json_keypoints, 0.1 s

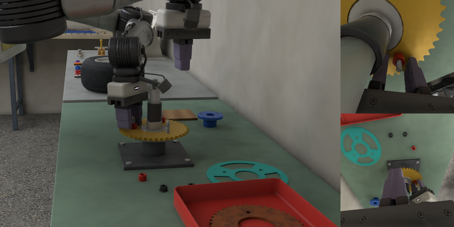R 504 -335 272, 0 0 -100, -97 -24 0, 0. L 397 -139 91, 6 -4 -100, -61 -79 0, 30. Base. Camera 419 -1238 418, 7 96 -27, 100 -6 3
{"right": {"points": [504.0, -335.2, 391.5, 514.0, -332.4, 271.5, 494.5, -337.2, 271.5]}, "left": {"points": [389.7, -134.3, 210.7, 381.6, -159.2, 91.0, 411.9, -119.8, 91.1]}, "base": [0.0, 0.0, 0.000]}

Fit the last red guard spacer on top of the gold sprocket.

{"right": {"points": [502.6, -334.4, 389.5, 527.2, -328.4, 269.6, 478.5, -339.7, 269.4]}, "left": {"points": [389.7, -134.3, 213.8, 381.6, -159.3, 94.1, 411.8, -119.8, 94.1]}, "base": [0.0, 0.2, 0.000]}
